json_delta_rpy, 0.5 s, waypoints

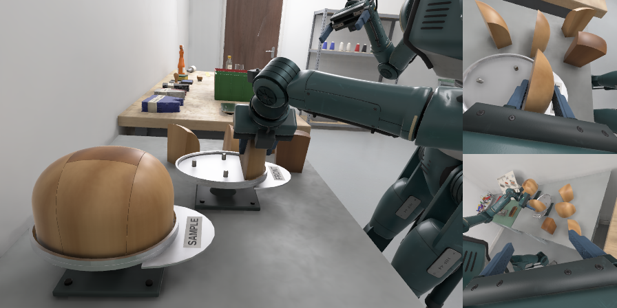R 299 -201 373, 30 77 -56, 77 -54 -34, 110. L 456 233 114, 20 -63 -75, -95 -31 0, 46. Base. Camera 366 857 326, 21 -92 -34, -97 -25 7

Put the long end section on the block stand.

{"right": {"position": {"x": -0.1, "y": 0.0, "z": 0.0}}, "left": {"grip": 0.58}, "base": {"forward": -0.1, "left": -0.1, "turn_left": 0.0}}
